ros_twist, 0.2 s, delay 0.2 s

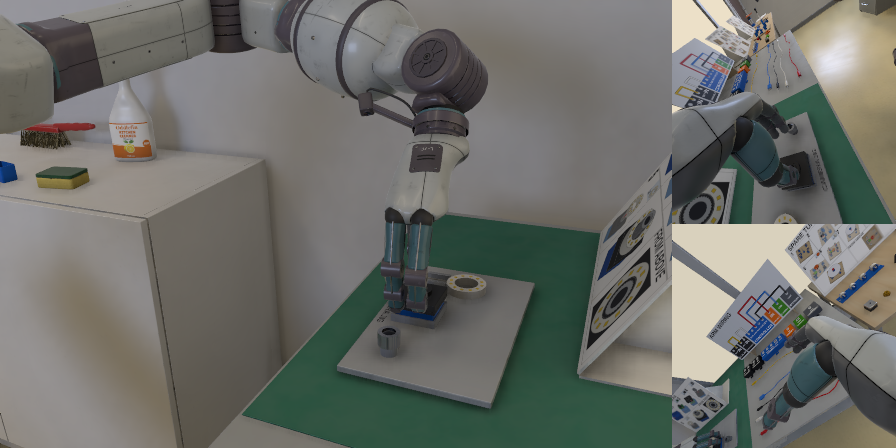R 701 -41 282, -9 93 -36, 93 -5 -36, 119, tips 21 -14 152, 30 130 154, 6 130 155. L 492 606 74, 0 1 -100, -58 81 1, 67, tips 21 -14 153, 34 -101 155, 9 -101 154. Camera 942 123 406, -72 59 -37, 64 76 -4

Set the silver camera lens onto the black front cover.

right_twist: {linear: {x: 0.000, y: 0.001, z: 0.000}, angular: {x: 0.00, y: 0.00, z: 0.00}}
right_gripper: {position: 0.119}
right_thumb: {thumb_x: 0.000, thumb_y: 0.000, thumb_z: 0.000}
right_index: {index_x: 0.000, index_y: 0.000, index_z: 0.000}
right_middle: {middle_x: 0.000, middle_y: 0.000, middle_z: 0.000}
left_twist: {linear: {x: 0.029, y: -0.069, z: -0.005}, angular: {x: 0.00, y: 0.00, z: 0.52}}
left_gripper: {position: 0.066}
left_thumb: {thumb_x: 0.000, thumb_y: 0.000, thumb_z: 0.000}
left_index: {index_x: 0.000, index_y: 0.000, index_z: 0.000}
left_middle: {middle_x: 0.000, middle_y: 0.000, middle_z: 0.000}
